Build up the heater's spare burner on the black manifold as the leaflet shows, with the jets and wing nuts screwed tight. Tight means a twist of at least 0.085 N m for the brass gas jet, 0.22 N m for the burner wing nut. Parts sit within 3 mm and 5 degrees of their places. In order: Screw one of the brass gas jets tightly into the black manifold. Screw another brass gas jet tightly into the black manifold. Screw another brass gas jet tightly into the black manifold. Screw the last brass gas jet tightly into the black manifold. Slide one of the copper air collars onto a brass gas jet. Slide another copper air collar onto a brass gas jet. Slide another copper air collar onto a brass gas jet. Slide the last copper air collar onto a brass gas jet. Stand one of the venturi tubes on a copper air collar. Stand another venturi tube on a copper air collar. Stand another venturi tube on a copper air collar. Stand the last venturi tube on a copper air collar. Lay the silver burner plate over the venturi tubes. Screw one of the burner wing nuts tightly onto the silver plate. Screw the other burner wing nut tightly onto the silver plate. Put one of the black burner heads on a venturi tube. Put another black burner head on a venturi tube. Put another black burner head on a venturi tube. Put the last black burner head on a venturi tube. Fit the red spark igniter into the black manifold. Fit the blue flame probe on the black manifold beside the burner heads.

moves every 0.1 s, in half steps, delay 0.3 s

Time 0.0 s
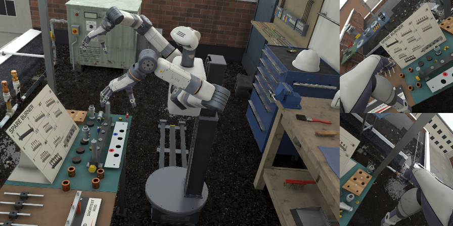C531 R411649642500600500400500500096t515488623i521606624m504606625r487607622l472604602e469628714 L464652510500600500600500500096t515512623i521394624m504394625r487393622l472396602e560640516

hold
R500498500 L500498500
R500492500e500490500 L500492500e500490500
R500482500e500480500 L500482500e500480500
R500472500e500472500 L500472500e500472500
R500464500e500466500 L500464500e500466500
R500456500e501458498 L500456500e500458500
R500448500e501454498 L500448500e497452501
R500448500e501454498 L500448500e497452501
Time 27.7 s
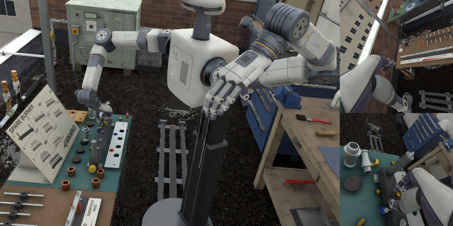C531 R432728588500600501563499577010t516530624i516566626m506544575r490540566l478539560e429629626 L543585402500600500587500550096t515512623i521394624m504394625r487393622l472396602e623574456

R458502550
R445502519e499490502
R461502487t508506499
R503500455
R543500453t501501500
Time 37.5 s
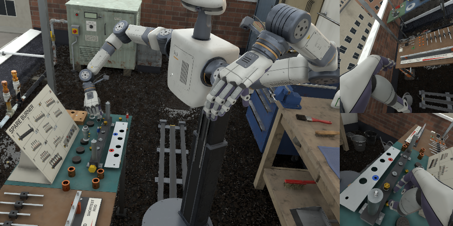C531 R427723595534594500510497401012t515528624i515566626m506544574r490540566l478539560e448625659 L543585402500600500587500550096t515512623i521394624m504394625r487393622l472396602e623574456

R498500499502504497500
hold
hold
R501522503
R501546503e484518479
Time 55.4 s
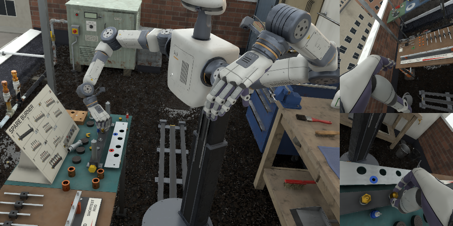C531 R435729571500600500582500443003t511534624i516560625m506544565r490542557l478541552e435630641 L543585402500600500587500550096t515512623i521394624m504394625r487393622l472396602e623574456

R498498499500512500500
R498500499499512502500
R498500499499512502500t511519493
R498498499500512500500
R498500499500512500500
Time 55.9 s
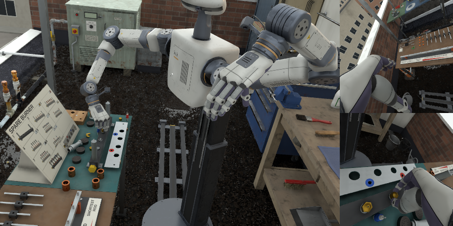C531 R435729571500600500569500428003t511535624i516560625m506545563r490543556l478541551e438629645 L543585402500600500587500550096t515512623i521394624m504394625r487393622l472396602e623574456

R500500500500500500500
R500500500
hold
hold
Rt511520493i503484494
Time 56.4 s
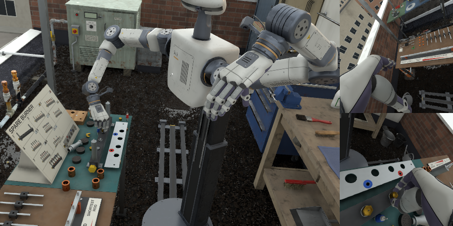C531 R435729571500600500563500423003t512534624i516560625m506545563r490543556l478541551e438629646 L543585402500600500587500550096t515512623i521394624m504394625r487393622l472396602e623574456

Rt510519493i502485494
R500500500500498500500t505509498i501493498
R500498500500494500500t499500500i499500500
R500496500500492500500t500498500i500502500
R500494500t500496500i499504500
R500482500500502500500t502491500i500508500m500499503r500499502l500500501
R500464500500508500500t503492500i500509500r500499504l501497503
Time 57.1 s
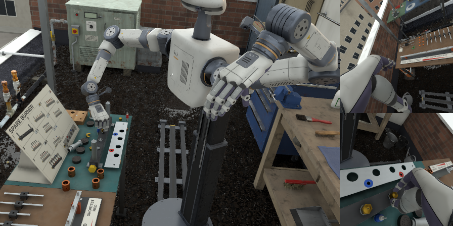C531 R435729571500600500567500426005t511533624i516561625m506545563r490543556l478541551e438629646 L543585402500600500587500550096t515512623i521394624m504394625r487393622l472396602e623574456

R503442502502516504500i500505500m500499507r500497505l501498505
R512424503502522508500m500499507r500499506l500499503
R516434493504528514500t501500500m500499507l500500502
R511462476505532515500m500500502r500501503l500500502
R499498458506536510500m500500502r500500502
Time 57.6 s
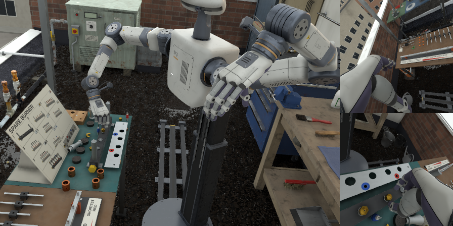C531 R435719571498600501562502421018t514524624i515570625m506544568r490540561l479539555e440625649 L543585402500600500587500550096t515512623i521394624m504394625r487393622l472396602e623574456

R485522441504538505500r500500502l501500502
R469540434503538499500
R453550434500538496500l500500502e457518427
R449560441497538494500l500500501e465528432
R453568453492536491500l500500501e479542444
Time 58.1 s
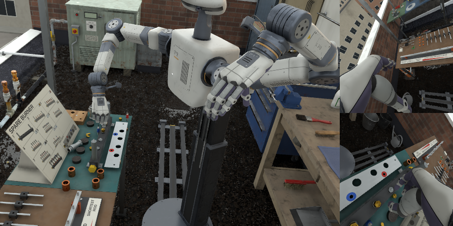C531 R435715562490599507535510407018t515524624i515570625m507543573r490541565l479539558e440621650 L543585402500600500587500550096t515512623i521394624m504394625r487393622l472396602e623574456

R470568469489528491500
R486560485487522495500
R497540494489514498500
R500518500
hold
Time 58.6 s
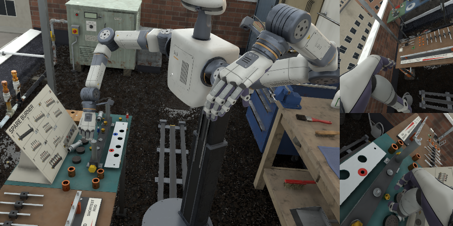C531 R425732549500600504506504400018t515524624i515570625m507543574r490541566l479539560e432630634 L543585401500600500587500550096t515512623i521394624m504394625r487393622l472396602e623574456

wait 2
R500500500
hold
Re507512508
Re515526518
Re519530520
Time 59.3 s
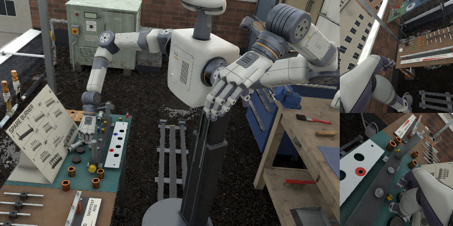C531 R425735548500600500502500400018t515524624i515570625m507543574r490541566l479539560e433633633 L543585402500600500587500550096t515512623i521394624m504394625r487393622l472396602e623574456

Re519528520
R500500500e520530518
Re521532516
hold
hold
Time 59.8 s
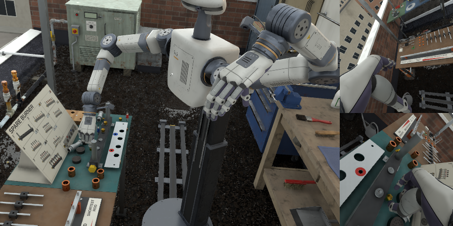C531 R425735548500600500502500400018t515524624i515570625m507543574r490541566l479539560e436639637 L543585402500600500587500550096t515512623i521394624m504394625r487393622l472396602e623574456

hold
R497508501500506500500
R497518501500512500500t500505499i500496499l500500499
R500528500t500502500i499497500l501500500
R501530498t500505499i500496499
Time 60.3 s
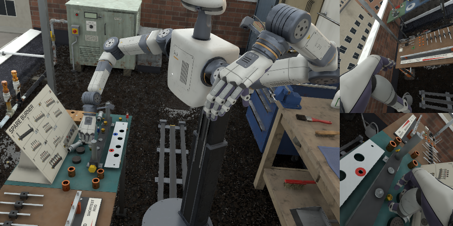C531 R425735548500600500502500400018t515524624i515570625m507543574r490541566l479539560e439643639 L543585402500600500587500550096t515512623i521394624m504394625r487393622l472396602e623574456

R501526498t500499501i500500501
R500518500t501505499i501495499r500500499l500500499
R500510500t500498501i500501501r500499500l499500500
R500504500
Rr500500501l500500501
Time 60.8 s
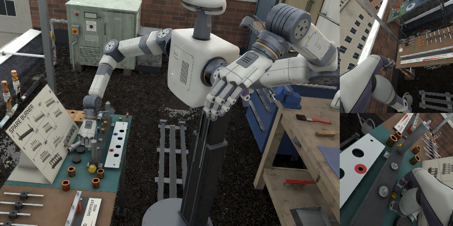C531 R425742548500600500497500400012t515528624i515567625m507543574r490541566l479539559e439646637 L543585402500600500587500550096t515512623i521394624m504394625r487393622l472396602e623574456

hold
Ri499501500
hold
hold
R499502502
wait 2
Rt500506500i500494500
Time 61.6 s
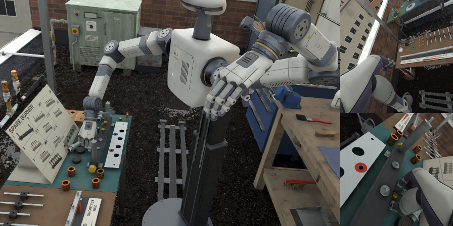C531 R425743548500600500497500400014t515526625i515568625m507543574r490540566l479539560e439647637 L543585402500600500587500550096t515512623i521394624m504394625r487393622l472396602e623574456

Ri501489500
Rt500506500i501491500
Rt500505500i501493500
R501502503t500504499i501495499
Rt501509497i502490497m500500498r500500498l500500498
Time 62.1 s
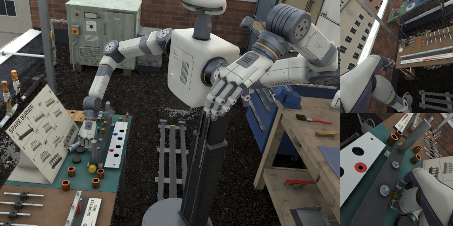C531 R424743548500600500497500400007t515531625i515562626m507543574r490540566l479539560e439647637 L543585402500600500587500550096t515512623i521394624m504394625r487393622l472396602e623574456

Rt502514495i503485494m500500497r500500497l501500497
Rt502515495m500500497
R500498500t502516495i502485495m500500497r500500497l501501497
R500476500m500500497r500500497
R498452499500498500500t503516495m500500497l500500498
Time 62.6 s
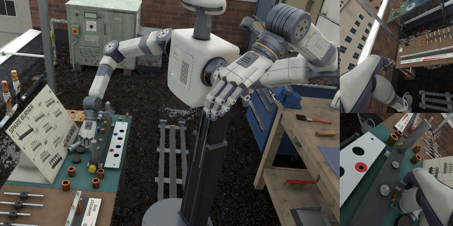C531 R424743549500600500497500400004t515532624i517559626m507543571r490540564l479539558e439647637 L543585402500600500587500550096t515512623i521394624m504394625r487393622l472396602e623574456

R492432502500488500500m500500497r500500497l500500498
R490426506500474500500
R491438508500466500500t504516495m500500497r500500497l500501498
R499458506501462498500
R507478504501462498500
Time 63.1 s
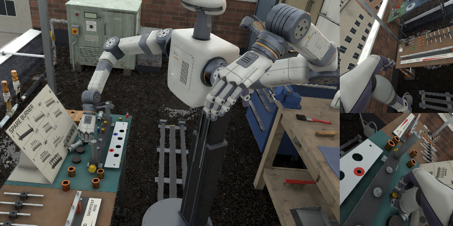C531 R424732549500600500503500400003t514533624i516559626m507544567r491540560l479540554e439643640 L543585402500600500587500550096t515512623i521394624m504394625r487393622l472396602e623574456

R512486500498462499500m500501498r499501498l500501498
R515494502500462500500
R517498503500462500500
R520500502500462500500t504516495r500502499
R520498502500462500500
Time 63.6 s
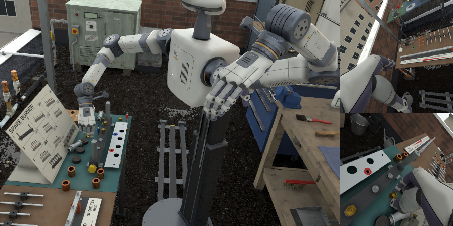C531 R424724550500600500536500407004t515533624i516559626m507544564r490541557l479541552e438639641 L543585402500600500587500550096t515512623i521394624m504394625r487393622l472396602e623574456

R520496502500462500500
R520496502500462500500
R519496504500462500500
R516494504501464498500
R516496504501464498500
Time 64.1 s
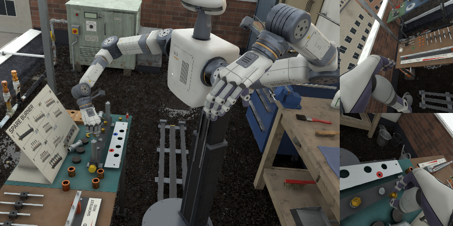C531 R430723551500600500566500425004t516533624i516559626m507545563r490543556l478541551e437641637 L543585402500600500587500550096t515512623i521394624m504394625r487393622l472396602e623574456

R514498504502464501500
R510502506502462501500
R509504505500462500500
R506508506500464500500
R505510507500466500500
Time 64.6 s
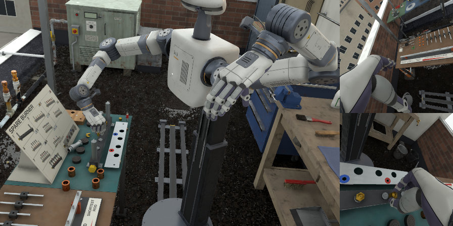C531 R434722552500600500587500451004t516533624i516559626m507545563r490543556l478541551e435642632 L543585402500600500587500550096t515512623i521394624m504394625r487393622l472396602e623574456

R503510506500472500500
R502508504501478498500
R501504503
R499502502502496501500
hold
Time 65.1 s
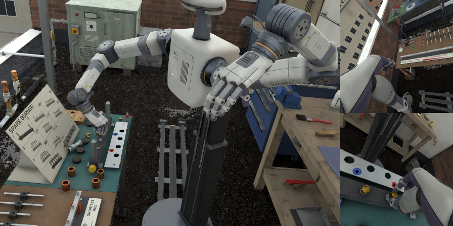C531 R435724554500600499598500479004t516533624i516559626m507545563r490543556l478541551e433643626 L543585402500600500587500550096t515512623i521394624m504394625r487393622l472396602e623574456

R500500500500500500500
R501500498
R502504497
R501506494
R500510496
R501512498
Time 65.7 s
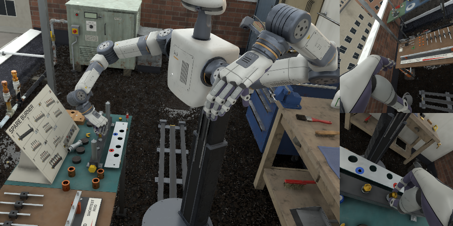C531 R435725554500600500598500482004t516533624i516559626m507545563r490543556l478541551e433644624 L543585402500600500587500550096t515512623i521394624m504394625r487393622l472396602e623574456

R500512500
R500510500
R500506500
R500504500
R502504501t504515496
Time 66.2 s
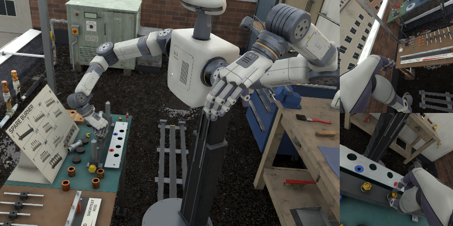C531 R435728553500600500598500482004t516533624i516559626m507545563r490543556l478541551e433645623 L543585402500600500587500550096t515512623i521394624m504394625r487393622l472396602e623574456

R502504501500502500500
R500504500500516500500e500494512
R499504502500530500500
R499502502500538500500
R499502502500540500500
R499504502500540500500
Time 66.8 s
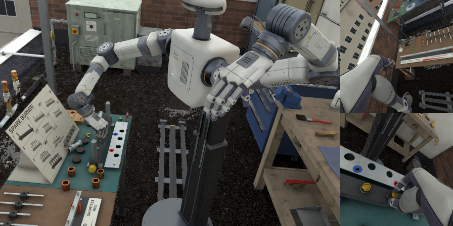C531 R435728553500600500597500475004t516532625i516559626m507545563r490543556l478541551e433645623 L543585402500600500587500550096t515512623i521394624m504394625r487393622l472396602e623574456

R499504502500540500500t503516495
R499502502500542500500
R499502502500540500500
R499504502500540500500
R499504502500538500500
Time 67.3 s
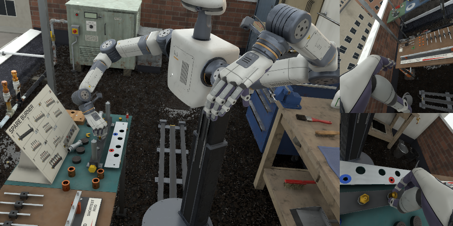C531 R435728553500600500582500443004t516532625i516559626m507545563r490543556l478541551e435644631 L543585402500600500587500550096t515512623i521394624m504394625r487393622l472396602e623574456

R501502503500524500500
hold
R499498502500502500500
R499494502
hold
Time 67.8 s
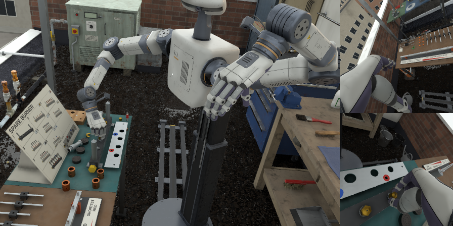C531 R435728553500600500563500422004t516533625i516559626m507545563r490543556l478541551e438643638 L543585402500600500587500550096t515512623i521394624m504394625r487393622l472396602e623574456

hold
R510498510500492500500t503512496i501489496
R518500522500484500500t501504499i500496499
R513502530500480500500t500498500i500501500
R497502526500480500500t500495501i501502500
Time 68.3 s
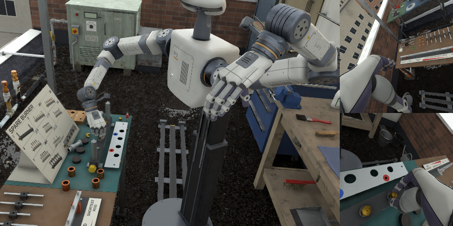C531 R435728553500600500563500422004t516533625i516559626m507545563r490543556l478541551e438642639 L543585401500600500587500550096t515512623i521394624m504394625r487393622l472396602e623574456

R473500491500482500500t499494501i499507500m500500502r500499502l500499501
R459500456500482500500i499504500m500500504r500499504l500499503
R481500445500482500500m500499504l500499503
R511498458499482502500i499496499m500499506
R541502505500480500500i500498499r500500502l500500502
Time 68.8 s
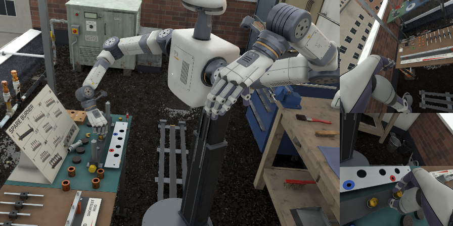C531 R435728556501600500575500434010t516530625i516565626m507544564r490542557l478541551e438642638 L544585402500600500587500550096t515512623i521394624m504394625r487393622l472396602e623574456

R542500547500480500500t499501500m499500505
R513500558500482500500m499500502r500500502l500500502
R483500538501482498500t506506499m500500502r500500502
R460500486500482500500t502503499r500500502l500500502
R463502444500480500500m500500502r500500502
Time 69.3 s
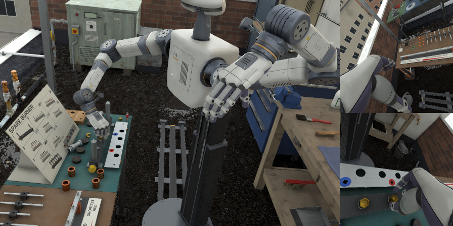C531 R438728555500600500585500448013t512526625i515564625m506543572r490541561l478540555e436644633 L543585401500600500587500550096t515512623i521394624m504394625r487393622l472396602e623574456

R496502442502480501500t500499500i500499500r500500502l501500502
R523498467502482501500
R542500519500482500500r500499501e499492509
R529500558500482500500r500499501l500499501
R496500560500482500500r500499501
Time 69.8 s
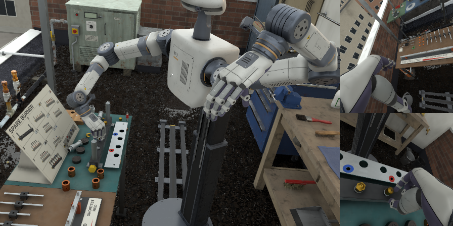C531 R434728549500600500593500464008t515531624i515564625m506543574r490541564l478540558e434646625 L543585401500600500587500550096t515512623i521394624m504394625r487393622l472396602e623574456

R470502531501480498500t507507499
R463500476500480500500r500500501
R480500435500482500500t500501500
R512500442500482500500
R534498473500482500500
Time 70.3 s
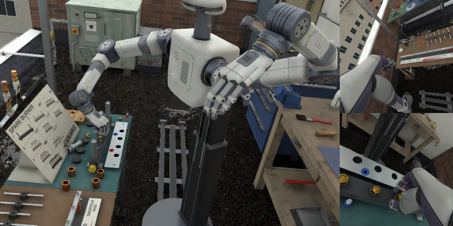C531 R434728558500600500598500480008t516530624i515563625m506543574r490540565l478539559e434644627 L543585403500600500587500550096t515512623i521394624m504394625r487393622l472396602e623574456

R533502531502482501500
R512500564500482500500
R480500555500482500500
R464502523501482498500t508506500
R471500467500488500500
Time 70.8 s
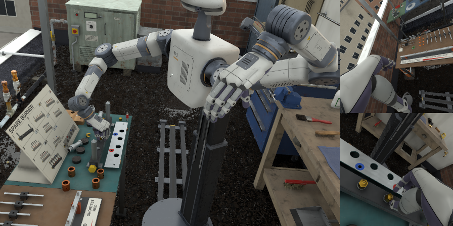C531 R438728552499600500600501497011t509527625i515564625m506543574r490540566l478539559e432645619 L543586401500600500587500550096t515512623i521394624m504394625r487393622l472396602e623574456

R494500434t501501500
R524500447t499500500
R536498481
R529502538
R505500567
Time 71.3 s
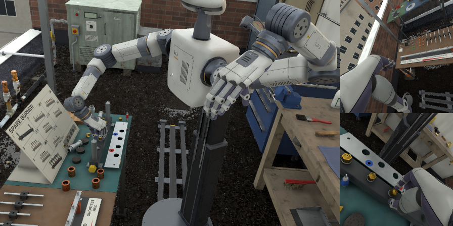C531 R434728550500600500600500508009t516531625i515566626m506543574r490540566l478539559e431645615 L543585402500600500587500550096t515512623i521394624m504394625r487393622l472396602e623574456

R476500553
R462502522t510506499
R471500467t504504499
R496500435t501501500
R524500447t499500500
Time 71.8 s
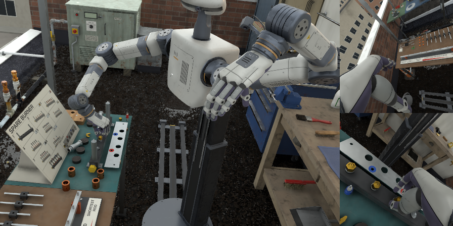C531 R435728558500600500600500507010t514529625i515564625m506543574r490540566l478539559e432644621 L543585402500600500587500550096t515512623i521394624m504394625r487393622l472396602e623574456

R536498481
R529502533
R504500565
R475500555
R462502522t509506500
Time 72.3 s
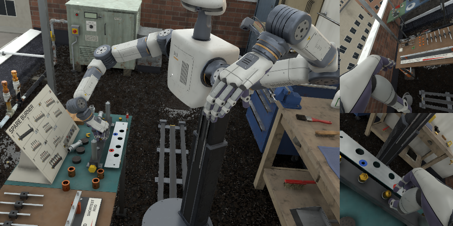C531 R438728550500600500600500508008t515531624i515564625m506543574r490540566l478539559e431646614 L543586401500600500587500550096t515512623i521394624m504394625r487393622l472396602e623574456

R472502468e491500460
R496500435t501501500
R524500447
R536498481t499500500
R528502535
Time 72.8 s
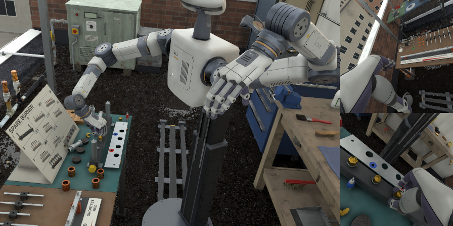C531 R433729555501600500600499508009t516531624i516566626m506543574r490540566l478539559e431645618 L543585402500600500587500550096t515512623i521394624m504394625r487393622l472396602e623574456

R505500567
R476500553
R462502522t510506500
R472500465t504503499
R496500435t501501500
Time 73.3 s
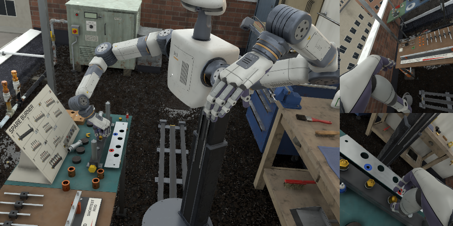C531 R437728556499600500600501507013t509525625i515564625m506543574r490540566l478539559e431644619 L543585401500600500587500550096t515512623i521394624m504394625r487393622l472396602e623574456

R525500448t499500500
R536498481
R528502535
R503500566
R476500553
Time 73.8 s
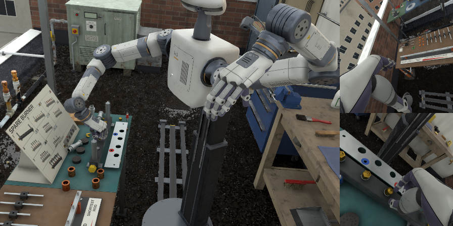C531 R436728549500600500600500508008t515530625i515564625m506543574r490540566l478539559e431646613 L543585401500600500587500550096t515512623i521394624m504394625r487393622l472396602e623574456

R463502520t509506499
R471500467
R496500435t501501500
R525500448
R537498480t499500500
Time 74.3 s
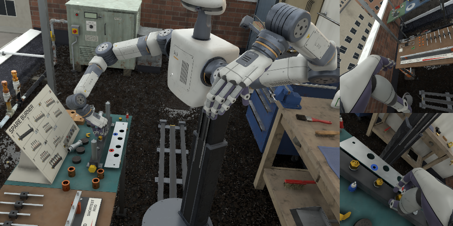C531 R433729557500600500600500507008t515530624i515563625m506543574r490540566l478539559e432644620 L543585402500600500587500550096t515512623i521394624m504394625r487393622l472396602e623574456

R528502535t499500500
R503500566
R475500555
R462502522t510506500
R471502467
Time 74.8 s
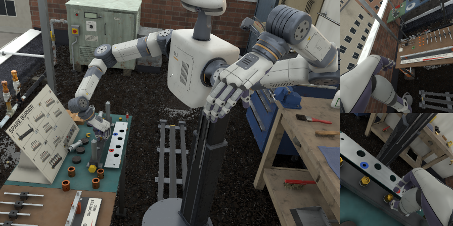C531 R438728553500600500600501507010t508528624i515564625m506543574r490540566l478539559e431646616 L543586401500600500587500550096t515512623i521394624m504394625r487393622l472396602e623574456

R496500435t501501500
R525500448
R537498480e498496496
R528500535
R503498566
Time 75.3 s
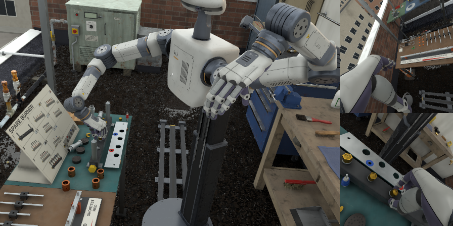C531 R434729551500600500600500507009t516531625i515566626m506543574r490540566l478539559e431646615 L543585402500600500587500550096t515512623i521394624m504394625r487393622l472396602e623574456

R475502555
R464504523t508506499
R472500468
R493500436
R512502463t499500500
